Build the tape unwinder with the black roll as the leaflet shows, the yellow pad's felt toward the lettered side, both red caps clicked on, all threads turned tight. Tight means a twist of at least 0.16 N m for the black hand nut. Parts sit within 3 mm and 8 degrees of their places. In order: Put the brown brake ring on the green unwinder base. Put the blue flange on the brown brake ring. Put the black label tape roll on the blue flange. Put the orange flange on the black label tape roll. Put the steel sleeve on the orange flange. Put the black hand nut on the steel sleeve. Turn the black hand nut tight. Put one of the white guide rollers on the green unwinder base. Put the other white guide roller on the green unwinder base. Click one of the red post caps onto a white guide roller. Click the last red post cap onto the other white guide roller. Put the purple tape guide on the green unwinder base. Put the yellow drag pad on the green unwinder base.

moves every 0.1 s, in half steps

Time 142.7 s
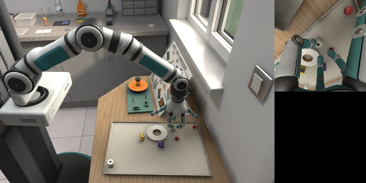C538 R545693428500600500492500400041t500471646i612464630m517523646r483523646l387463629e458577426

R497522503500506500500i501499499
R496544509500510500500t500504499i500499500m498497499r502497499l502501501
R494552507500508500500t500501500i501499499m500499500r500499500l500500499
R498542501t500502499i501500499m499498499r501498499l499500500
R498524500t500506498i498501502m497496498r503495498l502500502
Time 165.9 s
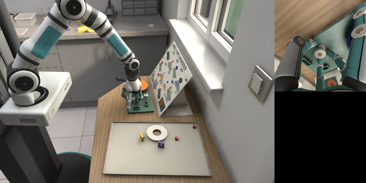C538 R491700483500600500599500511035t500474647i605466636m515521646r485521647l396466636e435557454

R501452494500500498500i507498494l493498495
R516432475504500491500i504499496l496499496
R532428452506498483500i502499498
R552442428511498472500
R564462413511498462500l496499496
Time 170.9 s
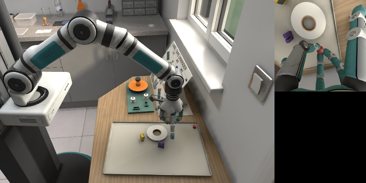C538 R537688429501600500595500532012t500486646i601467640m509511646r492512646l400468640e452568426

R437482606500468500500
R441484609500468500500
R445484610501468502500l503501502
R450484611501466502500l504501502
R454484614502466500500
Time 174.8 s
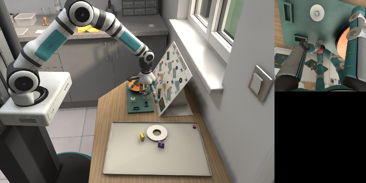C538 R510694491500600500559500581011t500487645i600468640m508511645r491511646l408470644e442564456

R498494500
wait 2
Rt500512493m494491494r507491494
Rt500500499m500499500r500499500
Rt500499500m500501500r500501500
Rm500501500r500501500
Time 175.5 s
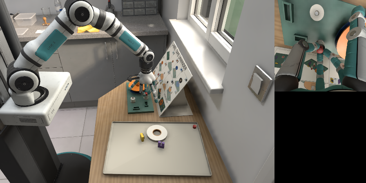C538 R510694491500600500559500581016t500484646i600468640m509513646r490513647l408470644e442564456

Rt500500499m500501499r500501499
Rt500500499m501501499r499501499
Rt500498499m502502499r498502499
hold
hold
Rt500499501i505498496m501502501r499501501l492498495
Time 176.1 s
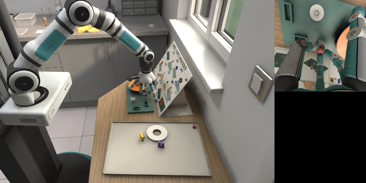C538 R510694491500600500559500581020t500482645i600468640m510515645r488515645l408470644e441564456

R499484498t500498501i507498495m501502501r500501501l487496492
R499462496i510497492m501502501r500501501l487496492
R505444481501496494500m501501501l488496491
R516436452503488486500i506498495r500501500l492497493
R529444423504482476500i504499496l496499496
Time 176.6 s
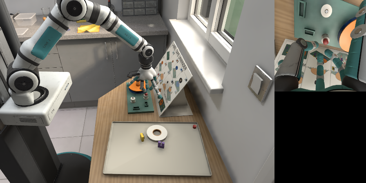C538 R512684487505600501555496583024t500480646i610464632m512517647r488516647l393465635e437557451

R536462402505476464500i503499497l496499496
R541480391502474457500
R544492387496474456500i504499496
R550498389489474462500
R555500392484476471500
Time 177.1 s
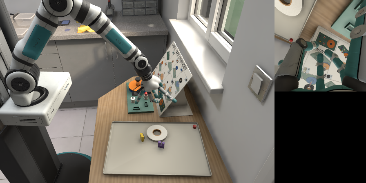C538 R526679456540592505528483595024t500480646i611464631m512517647r488517646l394466635e431549438

R564502398481476483500
R570504408479478495500
R577504420480478507500
R583504436482480516500
R585506455486480523500
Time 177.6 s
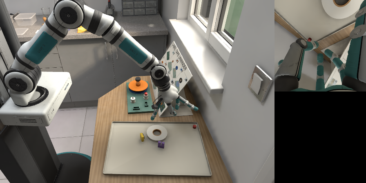C538 R546680435536593498507500600024t500480646i611464631m512517647r488517646l394466635e442557430

R580506476490482524500
R572506491492484523500
R564508497495486521500
R560512498496488517500
R554516497496488516500
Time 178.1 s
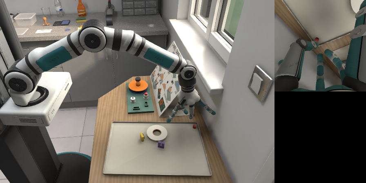C538 R563683433518598496494505600024t500480646i611464631m512517647r488517646l394466635e459579429

R546520499497488512500
R539524499500490508500
R535532500501492504500l484499488
R527546500501494504500l479499485
R518538500l471500480
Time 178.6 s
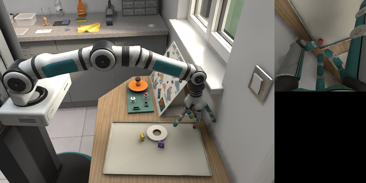C538 R571692433510599495488506599024t500480646i611464631m512517647r488517646l417464648e466600430

R512520501l467498478
R510504500l463500475
Rl460498471
Rl458499470
R512516501501494502500l456498466
R518540502503490503500l454499464
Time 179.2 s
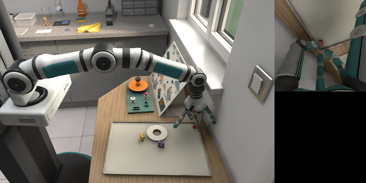C538 R571694433511599495488506599024t500480646i611464631m512517647r488517646l418464648e467603430

R522556503l452498461
R520556503l451500461
R514544503l448498459
Rl446499457
Rl445498456
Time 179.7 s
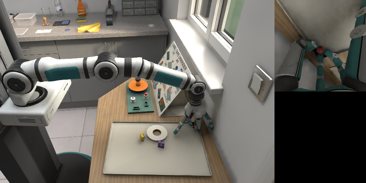C538 R572704433511599496487506599024t500480646i611464631m512517647r488517646l422466649e468613430

Rl445499455
Rl444499454
R514494503l443499453
R514474503l443498451
R516444504l443498451
R519410505502494499500l445498451
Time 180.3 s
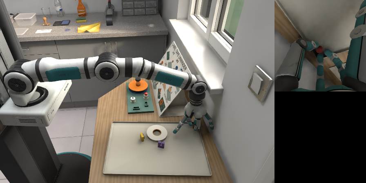C538 R571702433507600496488505599024t500480646i611464631m512517647r488517646l418471648e469613429

R521404505501496494500l445496450
R522432503500498490500
R524472504l446490449
R526502504499496487500
R524512504
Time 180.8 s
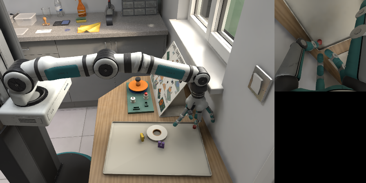C538 R571692433506600496490505599024t500480646i611464631m512517647r488517646l416479648e468609430

R522512503
Rl447488450
Rl447487450
hold
R524518502501492502500
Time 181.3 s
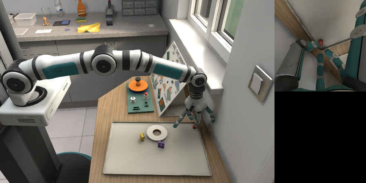C538 R571693433510599495490506599024t500480646i611464631m512517647r488517646l417479648e467605430

R529540501501488502500l446486450
R527560500501486502500
R520562501l440485447
R516546502l437486447
hold
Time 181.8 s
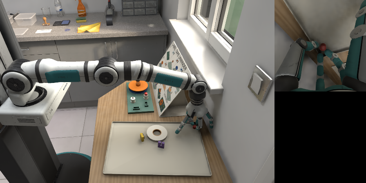C538 R574703433512599496486506599023t500480646i611464631m512517647r490515645l432476652e469621430

Rr498502502l432487447
Rr497504503
Rr496504504
R502502499t500499500r495505504
R504480499l430488446
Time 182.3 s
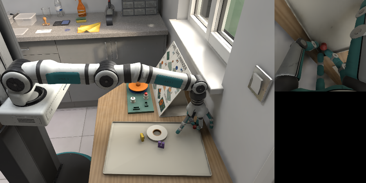C538 R574703433512599496487506599022t500480646i611464631m512517647r490514644l433476652e469622430

R507446498r495506505
R511408498501494502500r497507504l433488446
R519394498r500502501l439488446
R499504498500500500500r502498498
hold
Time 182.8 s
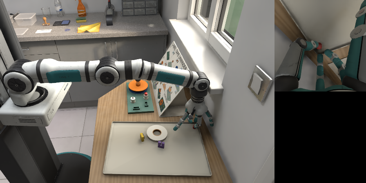C538 R570699433503600496487504599027t500479646i611464631m512517647r486519648l414478647e469617429

hold
Rl453487453
Rl453486453
hold
R510500500
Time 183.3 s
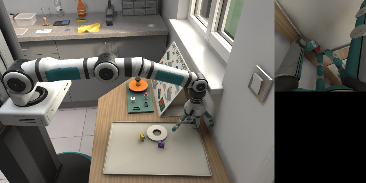C538 R569700433504600496487505599026t500479646i611464631m512517647r487517647l411478645e469614429

R502498500503498497500l453485453
R492494498503500495500l454485453
R485486494504504491500l457486454
R480472489506520485500l462486457
R478462482507536481500l467486458
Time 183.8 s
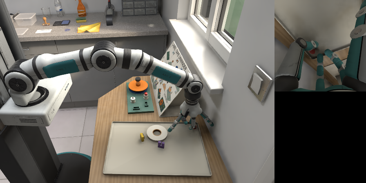C538 R564700432507600498494502600026t500479646i611464631m512517647r487517647l390472633e466597429

R487462478508550483500l472486457
R497470477511558488500l481490465
R500480482512560495500l499495497
R503484488511562497500l508497508
R510488494511562498500l510499510
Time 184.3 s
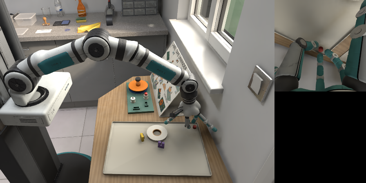C538 R564694428516599501544492590026t500479646i611464631m512517647r487517647l378463619e462586426

R515492497512560501500
R518494500512560501500
R520498501510560500500l501500501
R521498507508558500500
R518500511510556500500l498499498
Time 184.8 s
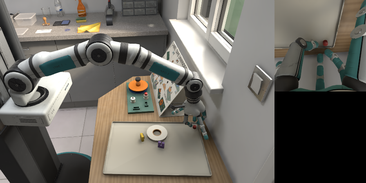C538 R569693429516599501584486552026t500479646i611464631m512517647r487517647l389464631e464592426

R516502512510556500500
R514506512508554500500
R511506513506546499500
R506506510506536499500
R501502506504522499500
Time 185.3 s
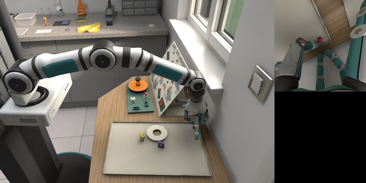C538 R573695432516599501598484509026t500479646i611464631m512517647r487517647l388464630e466599427

R498500501
hold
R499498498500500500500
hold
hold
